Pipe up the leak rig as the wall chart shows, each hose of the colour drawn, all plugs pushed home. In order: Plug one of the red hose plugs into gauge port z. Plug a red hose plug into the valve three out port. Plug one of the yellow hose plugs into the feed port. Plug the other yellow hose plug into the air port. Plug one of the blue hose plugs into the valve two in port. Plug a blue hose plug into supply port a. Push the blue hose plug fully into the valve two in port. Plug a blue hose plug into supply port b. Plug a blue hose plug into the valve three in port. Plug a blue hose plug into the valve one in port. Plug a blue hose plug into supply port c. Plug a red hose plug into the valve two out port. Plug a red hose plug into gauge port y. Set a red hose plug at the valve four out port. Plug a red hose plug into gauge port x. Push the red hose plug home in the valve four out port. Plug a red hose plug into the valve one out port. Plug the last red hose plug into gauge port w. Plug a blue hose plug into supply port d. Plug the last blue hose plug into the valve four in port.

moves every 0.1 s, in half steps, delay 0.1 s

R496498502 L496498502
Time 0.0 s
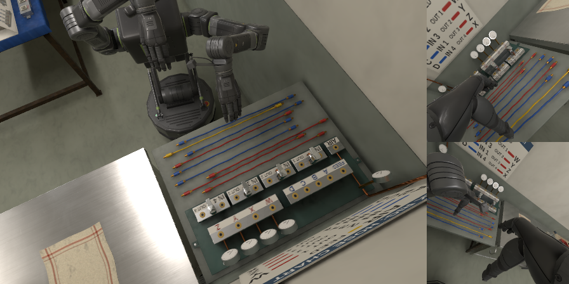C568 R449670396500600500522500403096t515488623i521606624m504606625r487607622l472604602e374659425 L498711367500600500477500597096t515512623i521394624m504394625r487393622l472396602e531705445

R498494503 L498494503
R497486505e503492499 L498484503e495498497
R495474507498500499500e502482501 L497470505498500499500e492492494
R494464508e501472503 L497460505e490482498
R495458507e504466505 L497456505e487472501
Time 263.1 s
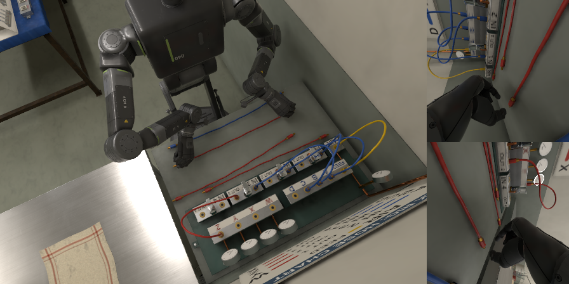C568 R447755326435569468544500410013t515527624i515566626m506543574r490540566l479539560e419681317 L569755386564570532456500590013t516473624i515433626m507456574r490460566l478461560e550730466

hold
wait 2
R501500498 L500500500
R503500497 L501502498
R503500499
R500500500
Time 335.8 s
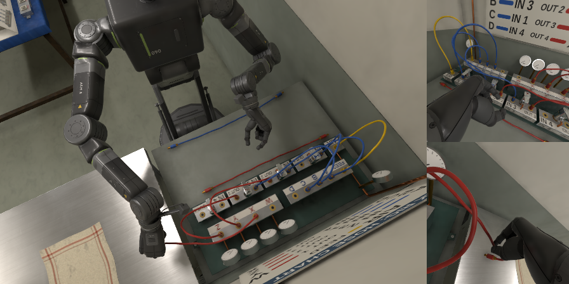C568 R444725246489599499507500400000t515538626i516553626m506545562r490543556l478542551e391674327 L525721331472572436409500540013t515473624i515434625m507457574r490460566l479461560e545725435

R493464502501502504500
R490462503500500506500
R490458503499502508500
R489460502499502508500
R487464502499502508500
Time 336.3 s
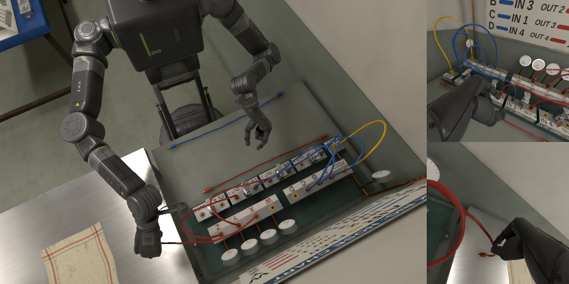C568 R442716246484599499505500400000t515538626i516553626m506545562r490543556l478542551e391670326 L525721331472572436409500540013t515473624i515434625m507457574r490460566l479461560e545725435

R485468501499502508500
R485472501499502508500
R485478501501502509500
R489484500
hold
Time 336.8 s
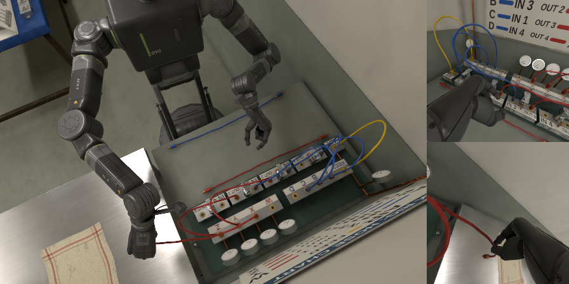C568 R439709245476597500504500400000t515538626i516553626m506545562r490543556l478542551e392665326 L525721331472572436409500540013t515473624i515434625m507457574r490460566l479461560e545725435

R497496503499500502500
hold
R499498502
R499498502
hold
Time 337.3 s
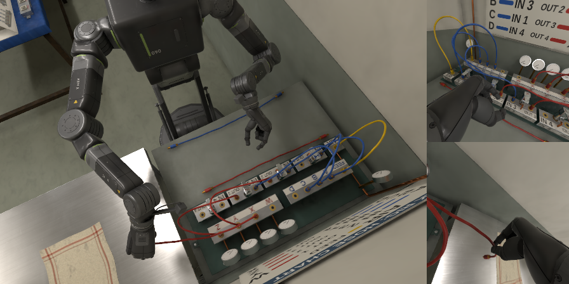C568 R438709245475597499504500400000t515538626i516553626m506545562r490543556l478542551e392665326 L525721331472572436409500540013t515473624i515434625m507457574r490460566l479461560e545725435

hold
hold
hold
hold
hold
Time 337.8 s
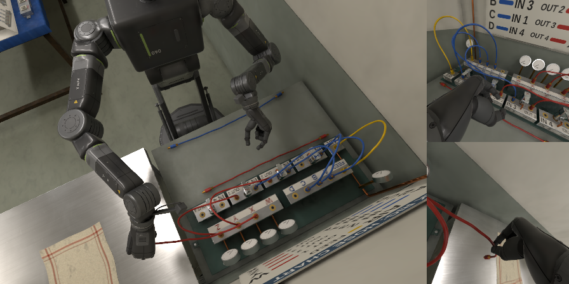C568 R438709245475597499504500400000t515538626i516553626m506545562r490543556l478542551e392665326 L525721331472572436409500540013t515473624i515434625m507457574r490460566l479461560e545725435

hold
hold
hold
hold
hold
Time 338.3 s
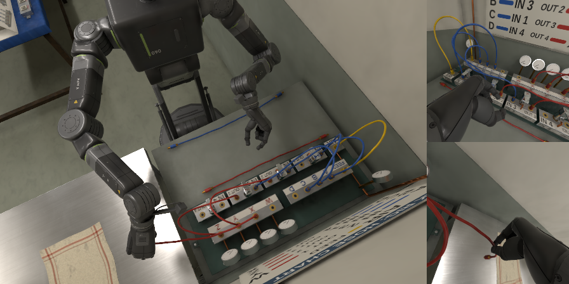C568 R438709245475597499504500400000t515538626i516553626m506545562r490543556l478542551e392665326 L525721331472572436409500540013t515473624i515434625m507457574r490460566l479461560e545725435

hold
R499510502
R499526502
R499538502
R501540503
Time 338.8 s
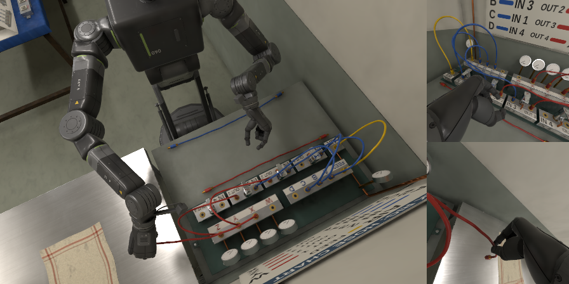C568 R439713245475597499504500400000t515538626i516553626m506545562r490543556l478542551e392667326 L525721331472572436409500540013t515473624i515434625m507457574r490460566l479461560e545725435

R506538506e503512503
R514532509
R517526512
R519524513
R519522511
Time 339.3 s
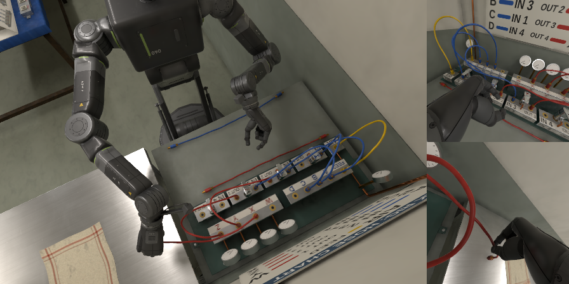C568 R441722247475597499503500400000t515538626i516553626m506545562r490543556l478542551e394670326 L525721331472572436409500540013t515473624i515434625m507457574r490460566l479461560e545725435

R518518510
R510510508
R502504505
hold
hold
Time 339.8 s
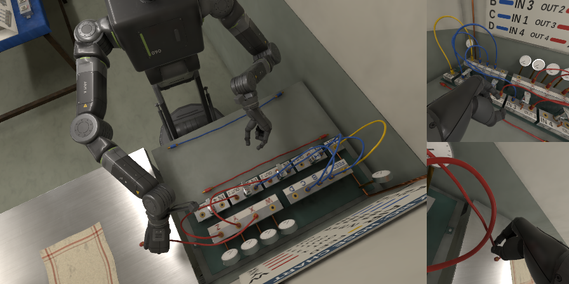C568 R445726249475597499503500400000t515538626i516553626m506545562r490543556l478542551e396673327 L525721331472572436409500540013t515473624i515434625m507457574r490460566l479461560e545725435

hold
Rt504532485i506470484m500500501r500499501l500500501
Rt502514493i503488494m500499505r500498503l501498502
Rt500492498i499510499m500498510r500497508l501498505
Rt499484499i498517499m500500508r500499505l501498507
Rt499482500i497519499m500500506r500499503l500499506
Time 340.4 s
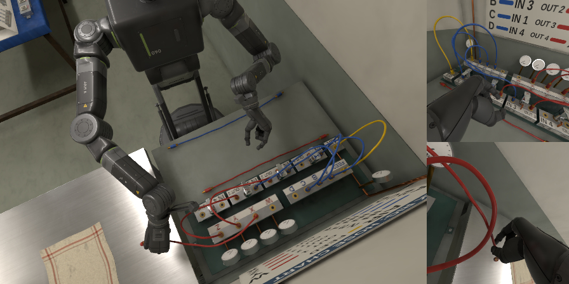C568 R445726249475597499504500400000t516536624i517558625m506543570r490540561l479540554e396673327 L525721331472572436409500540013t515473624i515434625m507457574r490460566l479461560e545725435

Rt500488501i499512500r500500502
Rt500497500i499503500
Ri500499500m500500501r500500502
Rr500500502
Ri500499500r500500502
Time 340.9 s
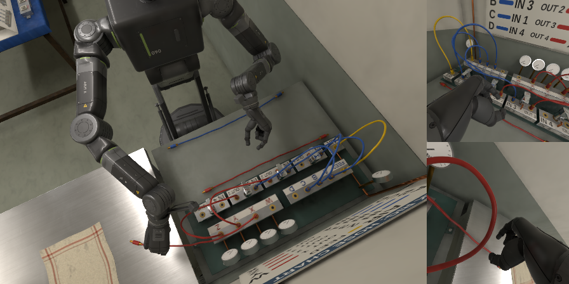C568 R445726249475597499504500400021t515522624i515572625m506544574r490540564l478539559e396673327 L525721331472572436409500540013t515473624i515434625m507457574r490460566l479461560e545725435

hold
hold
R496490501
R491476497
R476468496498500495500
R454472499494498487500
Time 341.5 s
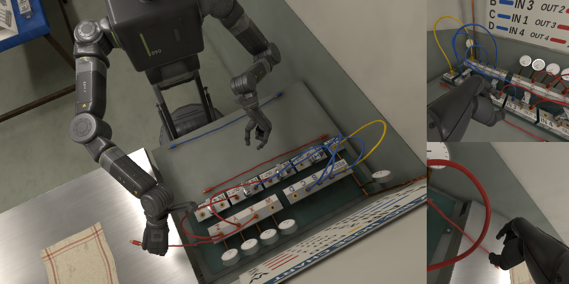C568 R444723248476597499504500400021t515522624i515572625m506544574r490540566l478539559e396672327 L525721331472572436409500540013t515473624i515434625m507457574r490460566l479461560e545725435

R434488500492496480500
R423508502490494475500
R420522504488492473500
R421526506488492473500e386522534
R440530507493494478500
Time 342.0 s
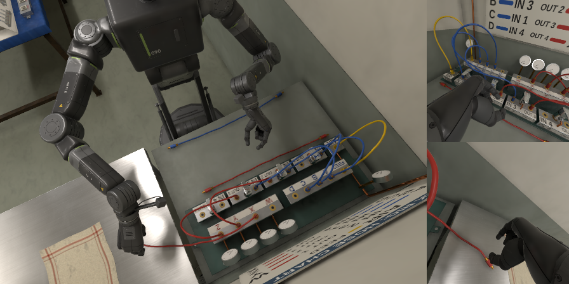C568 R427724247495599490508490401021t515522624i515572625m506544574r490540566l478539559e371675329 L524721331472572436409500540013t515473624i515434625m507457574r490460566l479461560e545725435

R464534504496498486500
R489530502
R497516501
R501504503
hold
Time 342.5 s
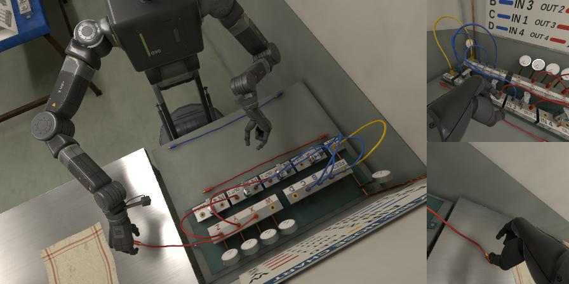C568 R421731247504599487508487401021t515522624i515572625m506544574r490540566l478539559e360679333 L525721331472572436409500540013t515473624i515434625m507457574r490460566l479461560e545725435

hold
hold
hold
R496498501 B500500501
R488498504 B501501503
R475498506498502499500 B502502507
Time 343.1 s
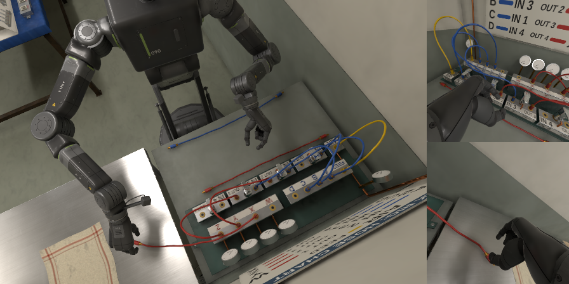C568 R420731248504599488508487401021t515522624i515572625m506544574r490540566l478539559e360679333 L525721331472572436409500540013t515473624i515434625m507457574r490460566l479461560e545725435

R465498509498504499500 B503503511
R455498511500506500500 B503505514
R446496514500508500500 B504506517
R439496515500508500500 B505506519
R433496516500508500500 B505507521
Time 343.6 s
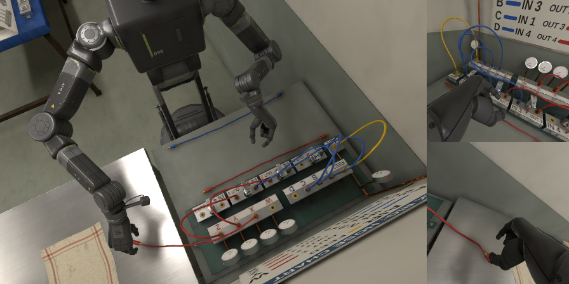C568 R420731248504599487508487401021t515522624i515572625m506544574r490540566l478539559e358679333 L531721334475572435407500537013t515473624i515434625m507457574r490460566l479461560e547725438

R427498515500508500500e451486525 B505508522
R427496516500508500500 B506507522
R428494518500510500500 B506507522
R430498517502510501500 B505507522
R435498514500508500500 B505507521
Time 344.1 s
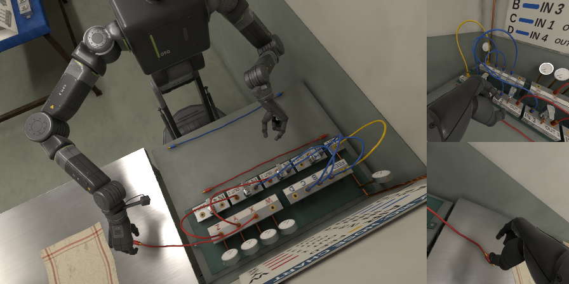C568 R420731248504599487508487401021t515522624i515572625m506544574r490540566l478539559e357676331 L543721340480572433404500529013t515473624i515434625m507457574r490460566l479461560e550725445

R443496515500506500500 B505506518
R450498512500506500500 B504505515
R460498510 B503504512
R473498508500504500500 B502503509
R484496504 B501502505
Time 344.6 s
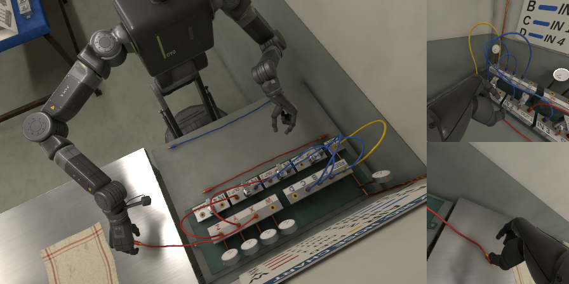C568 R421731248504599487509487401021t515522624i515572625m506544574r490540566l478539559e358674330 L552721345484572432403500523013t515473624i515434625m507457574r490460566l479461560e552725451

hold
hold
hold
R496502502501504510500t500501500i500499500
R492508502504508521500t500504500i500496500
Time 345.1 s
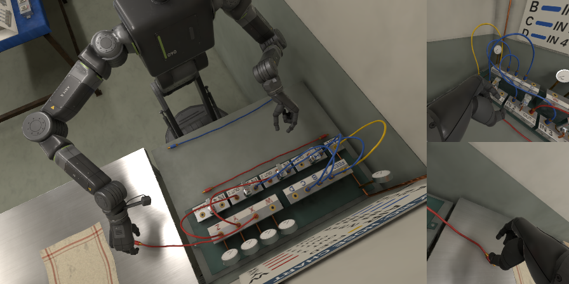C568 R421731248504599487508487401021t515522624i515572625m506544574r490540566l478539559e358674330 L553721346485572432402500522013t515473624i515434625m507457574r490460566l479461560e553725452

R492512502507512527500t501500500i500499500
R489514503508514533500t501508499i501492499m500500499r500500499
R487516502507516535500t500501500i500498500m499500500r500500501
R486518501507516535500t500506499i501493499r500500499
R486518504509514536500t501516495i502484495m500500497r500500498l501501498
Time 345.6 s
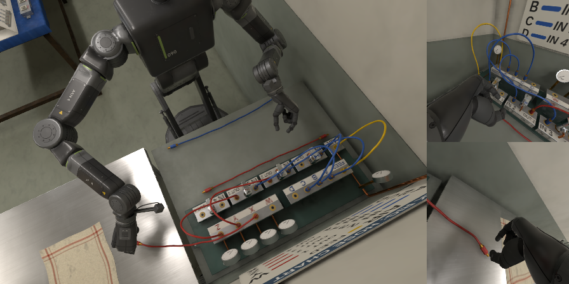C568 R416735248476597494499494400013t516527624i516566625m506544574r490540566l478539559e366676325 L553721346485572432402500522013t515473624i515434625m507457574r490460566l479461560e553725452

R486518504509514536500t500502500i500497500m501500500r499500500l501500500
R486516501507514535500t499494502i498507502m500500501r500500501l500500501
R486518501506516536500i498511503m500500502
R485518503506516536500l500500501
R485518503507514535500
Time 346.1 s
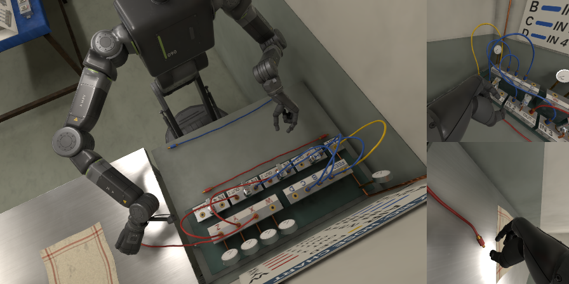C568 R411740248447584507486499401013t515527624i515566625m506544574r490540566l478539559e380679320 L553721346485572432402500522013t515473624i515434625m507457574r490460566l479461560e553725452

R486518501508512530500
R487514502507510527500
R494508503503508518500
R498502503
R498498503
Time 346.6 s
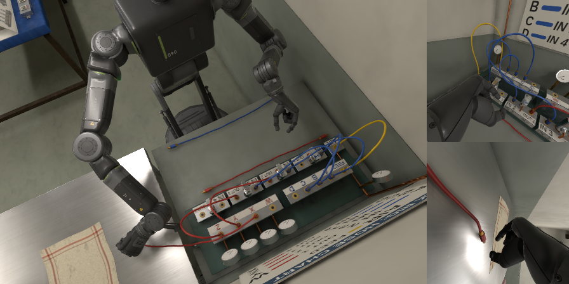C568 R407744248430570517477500403015t515526625i515567625m506544574r490540566l479539560e394683318 L553721346485572432402500522013t515473624i515434625m507457574r490460566l479461560e553725452

R498498503500500500500
R499498502
hold
R502498501t500502500i500499500
R507504500499500497500t501507499i501495499l500500499
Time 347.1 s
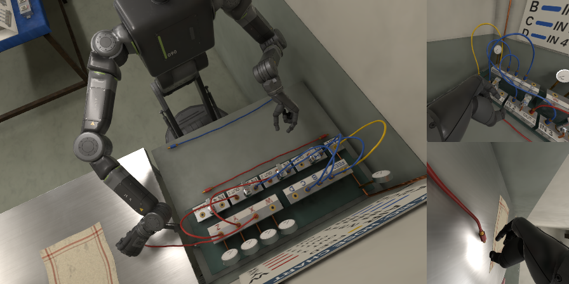C568 R407744248430570517476500403014t515526625i515567625m506544574r490540566l479539560e394684318 L553721346485572432402500522013t515473624i515434625m507457574r490460566l479461560e553725452

R514512499499500495500t500502500i500499500l501500500
R520518498498500492500
R521522496496500491500
R518518497t500499500
R515512497
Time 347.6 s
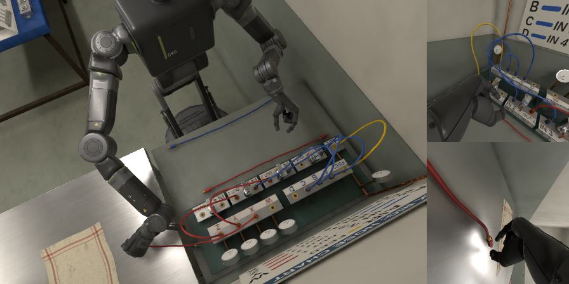C568 R412749247434574516476500403011t515529625i515565625m506544574r490540566l479539560e397685318 L553721346485572432402500522013t515473624i515434625m507457574r490460566l479461560e553725452

R513506498
R512506500
R506502501
R503500502
hold
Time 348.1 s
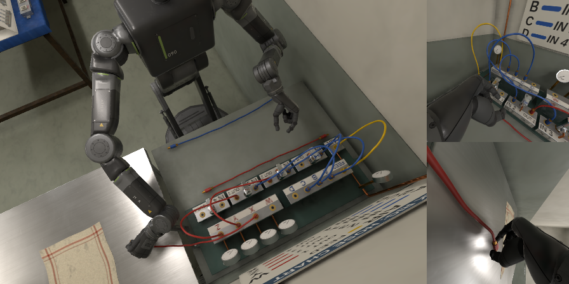C568 R414751247434574516476500403011t515528624i515566625m506544574r490540566l479539560e401687318 L553721346485572432402500522013t515473624i515434625m507457574r490460566l479461560e553725452

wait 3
R502498501
hold
hold
Rt501500500
hold
Rt501503500i500497500
Rt501505500i501495500
hold
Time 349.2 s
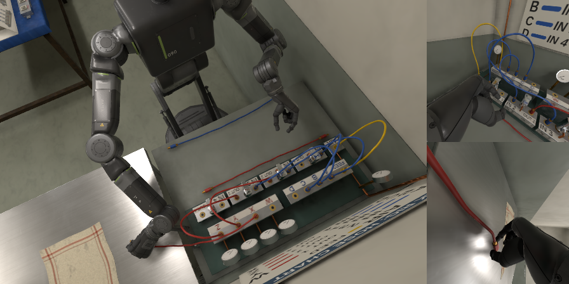C568 R415751246434574516476500403010t515529624i515565626m506544574r490540566l479539560e402687318 L553721346485572432402500522013t515473624i515434625m507457574r490460566l479461560e553725452

Rt500505500i500494500
R501498503501500498500t500505500i500494500
Rt500505500i501494500
Rt501505498i501493498
R499500502t502514495i503484494m500500498r500500498l500500498
